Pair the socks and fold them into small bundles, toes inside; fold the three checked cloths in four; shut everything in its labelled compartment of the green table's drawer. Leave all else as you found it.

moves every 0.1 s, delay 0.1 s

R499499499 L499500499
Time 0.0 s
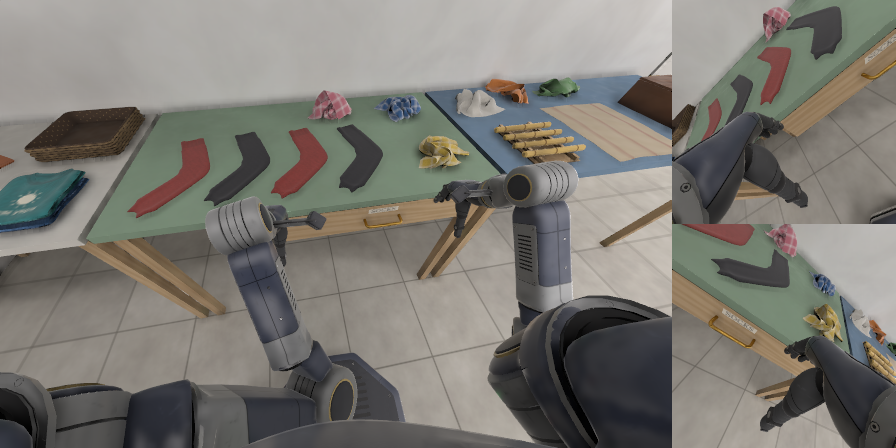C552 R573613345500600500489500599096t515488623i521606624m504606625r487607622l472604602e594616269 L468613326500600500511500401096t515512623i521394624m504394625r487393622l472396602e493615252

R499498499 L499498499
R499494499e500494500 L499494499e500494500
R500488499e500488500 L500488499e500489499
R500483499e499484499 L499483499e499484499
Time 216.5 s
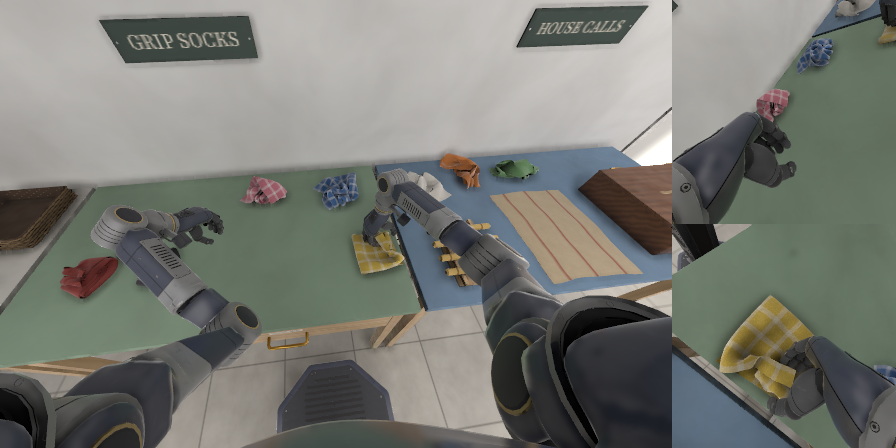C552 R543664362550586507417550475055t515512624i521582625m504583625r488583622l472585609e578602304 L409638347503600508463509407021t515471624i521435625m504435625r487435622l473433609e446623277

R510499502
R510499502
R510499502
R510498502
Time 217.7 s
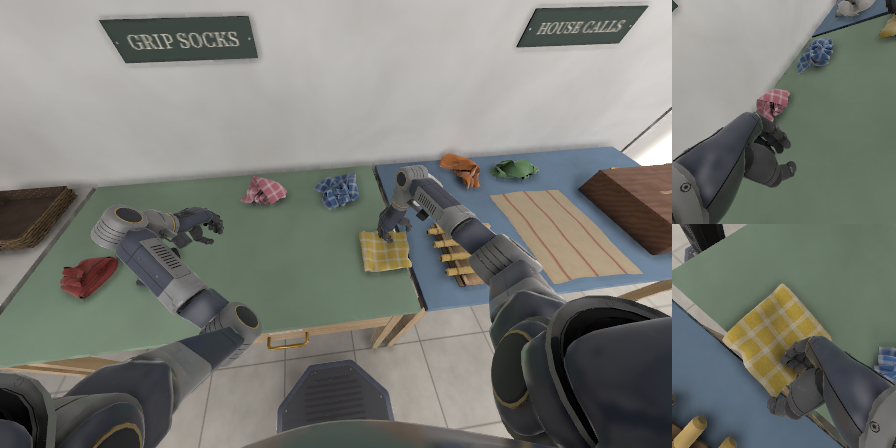C552 R556663366550587508417550475056t515512624i521582625m504583625r488583622l472585609e582600303 L409638347503600508463509407021t515471624i521435625m504435625r487435622l473433609e446623277

R509497501
R507496501
R504493500
R501489499e503493503
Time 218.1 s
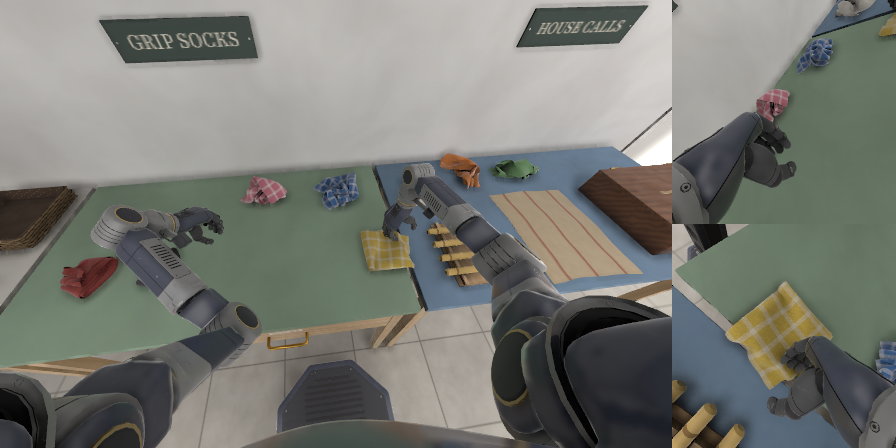C552 R560662367550587507417550475056t515512624i521582625m504583625r488583622l472585609e584600303 L409638347503600508463509407021t515471624i521435625m504435625r487435622l473433609e446623277

R500484499
R500480499
R500481499
R500485499
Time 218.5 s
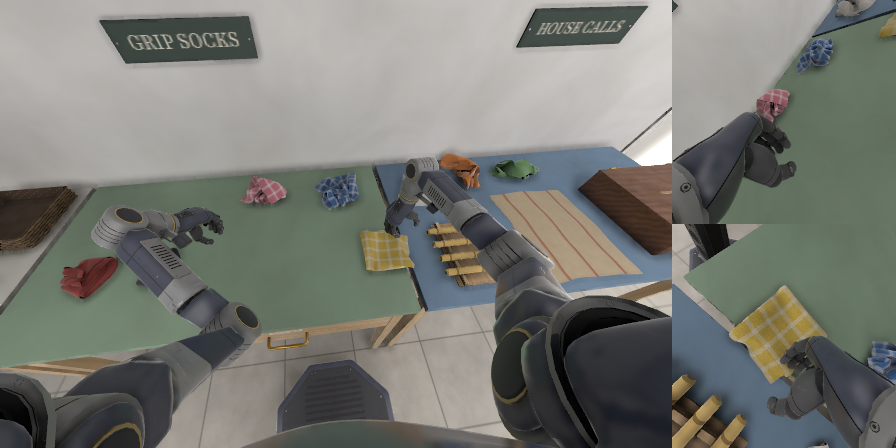C552 R561656367550586508417550475056t515512624i521582625m504583625r488583622l472585609e586597303 L409638347503600508463509407021t515471624i521435625m504435625r487435622l473433609e446623277

R500491499
hold
hold
hold
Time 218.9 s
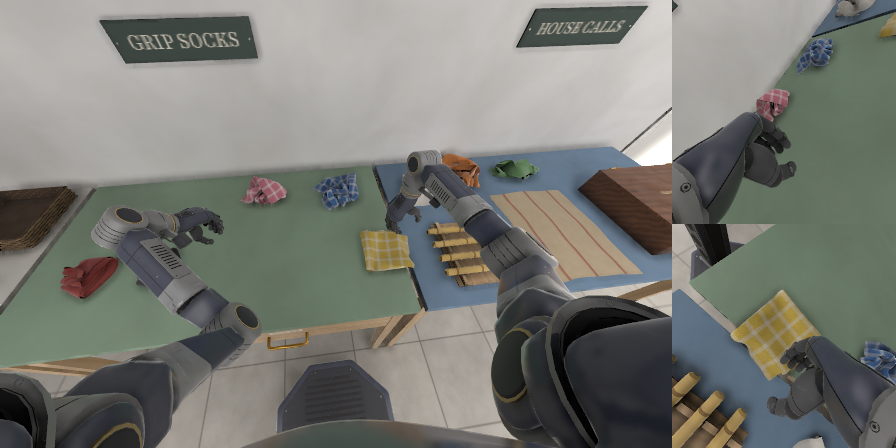C552 R561652367550586508417550475056t515512624i521582625m504583625r488583622l472585609e586596304 L409638347503600508463509407021t515471624i521435625m504435625r487435622l473433609e446623277

R496501495500502502500t500508500i500492500m500492500r500492500l500492500
R493503492499503505500t500512500i500488500m500488500r500488500l500489500
R490505488498504507500t500512500i500488500m500488500r500488500l500489500
R487507485498505509500t500501500i500498500m500499500r500494500
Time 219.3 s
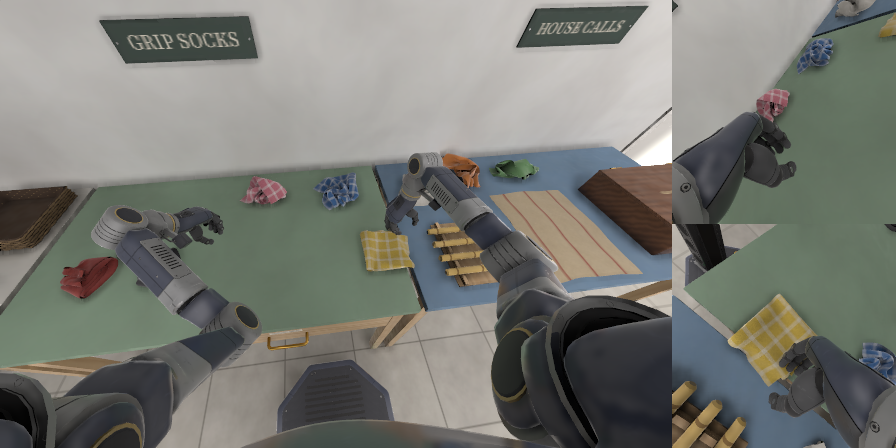C552 R559653365546589505414545478038t515520624i521573626m504574625r488574622l472576609e587597302 L409638347503600508463509407021t515471624i521435625m504435625r487435622l473433609e446623277

R485508484498506510500t501511498i500494499m500497499r500496500l500495500
R485508484498507510500t500503500i500497500m500496500
R485508484498507510500r500498500
R486508485498506510500t500506499i500495499m500498500
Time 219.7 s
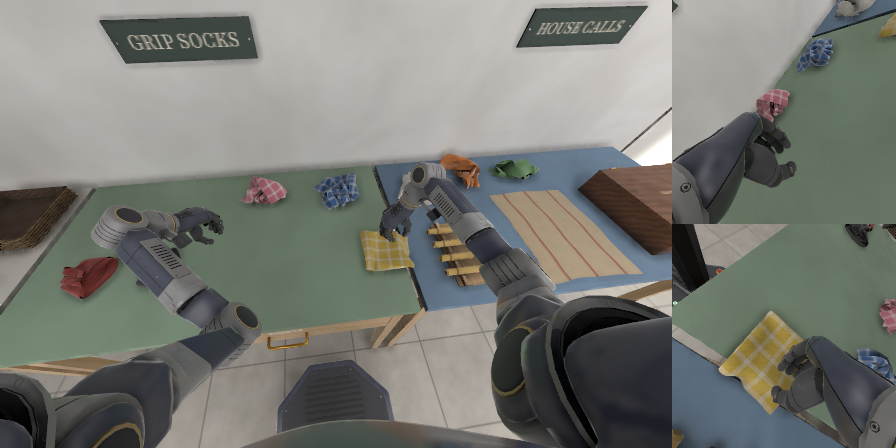C552 R552657358532595499406531485025t516527624i521567625m504569625r488568622l472570609e587604297 L409638347503600508463509407021t515471624i521435625m504435625r487435622l473433609e446623277

R489506488499504508500t500499500i500499500
R492504491499503506500i500501500
R496502495t499496501
R499501497500501501500
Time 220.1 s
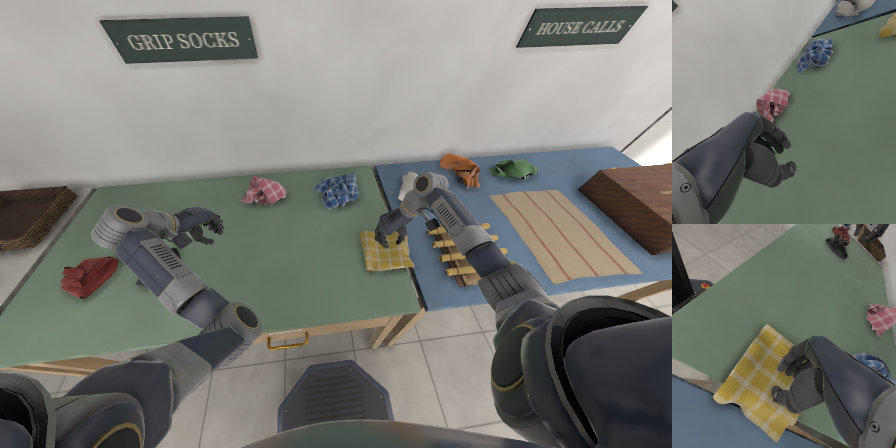C552 R547660354521598495403521490025t515527624i521566625m504568625r488568622l472570609e587609291 L409638347503600508463509407021t515471624i521435625m504435625r487435622l473433609e446623277

hold
R500499499
hold
R500501499
R500504499
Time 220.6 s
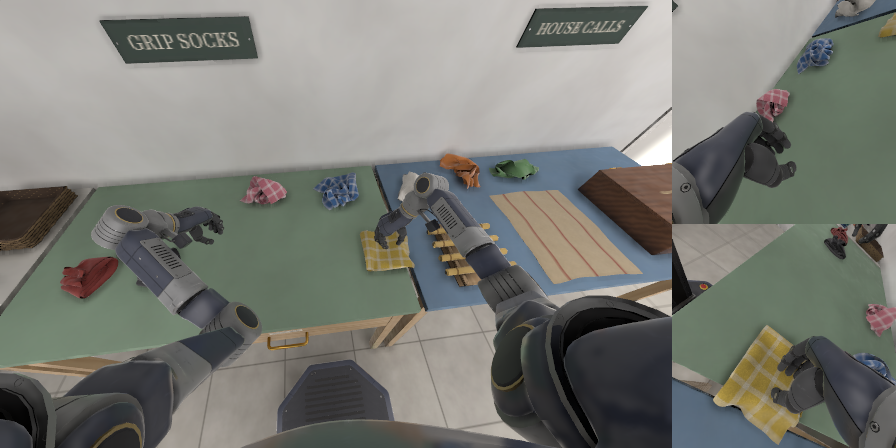C552 R547660354521598495403520491026t515526624i521567625m504568625r488568622l472570609e587610291 L409638347503600508463509407021t515471624i521435625m504435625r487435622l473433609e446623277

R500506499e500498502
R500507499e500498502
R500507499
R499508499
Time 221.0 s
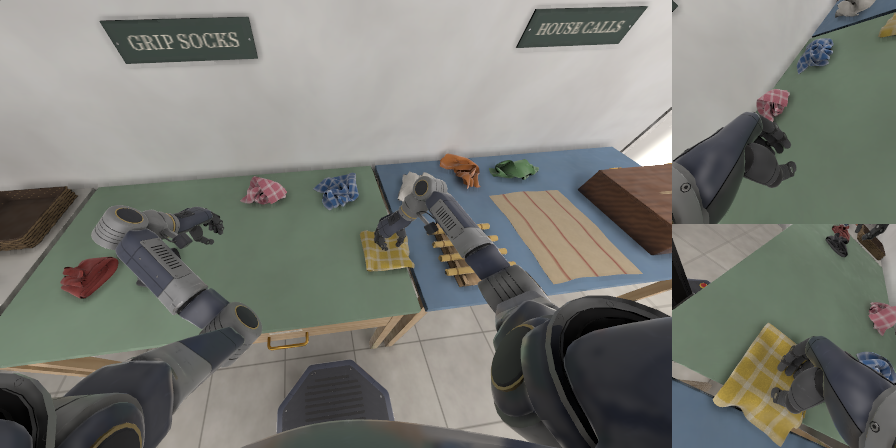C552 R547663354521598495403521491026t515526624i521567625m504568625r488568622l472570609e587610291 L409638347503600508463509407021t515471624i521435625m504435625r487435622l473433609e446623277

R500508499
R500508498
R500506499
R500504499
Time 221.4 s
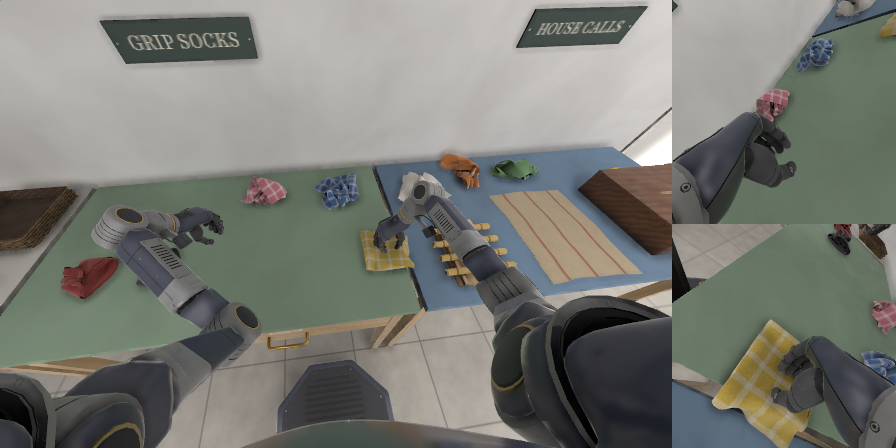C552 R547667354521598495403520491026t515526624i521567625m504568625r488568622l472570609e586611290 L409638347503600508463509407021t515471624i521435625m504435625r487435622l473433609e446623277

hold
hold
hold
R498499499
R496499499
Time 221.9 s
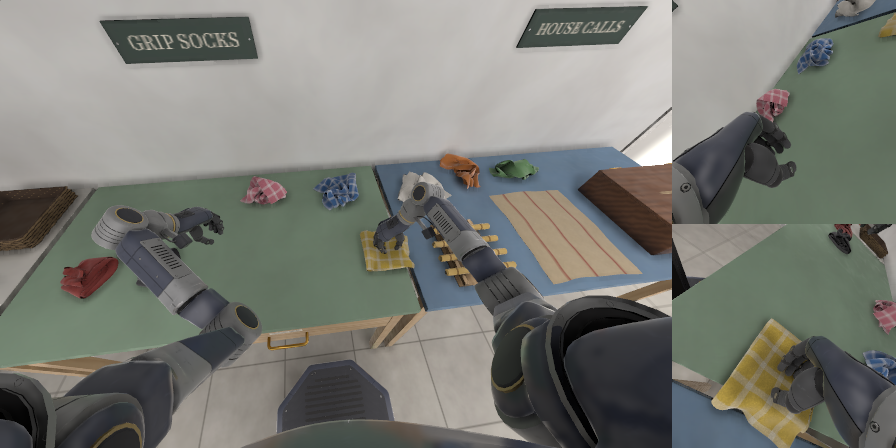C552 R547668354521598495403520491026t515526624i521567625m504568625r488568622l472570609e586611290 L409638347503600508463509407021t515471624i521435625m504435625r487435622l473433609e446623277

R494499499
R493499499
R492500499
R492500499
